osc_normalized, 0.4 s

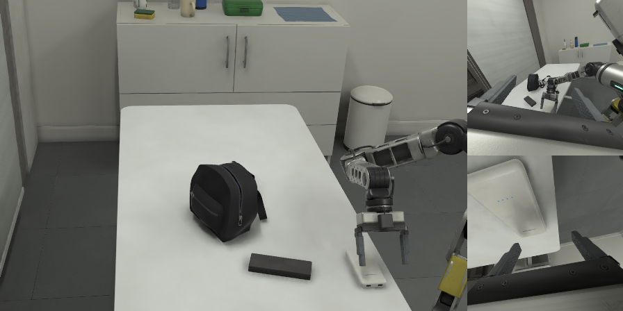R 421 -225 56, 46 44 -77, -69 72 0, 101. L 429 68 437, -22 -97 -7, -87 23 -43, 110. Camera 1678 181 1008, -72 -51 -47, -60 80 5

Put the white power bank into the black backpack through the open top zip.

[-0.165, -0.313, -0.026, 0.000, 0.000, 0.000, -0.78, 0.000, 0.001, 0.000, 0.000, 0.000, 0.000, -1.00]
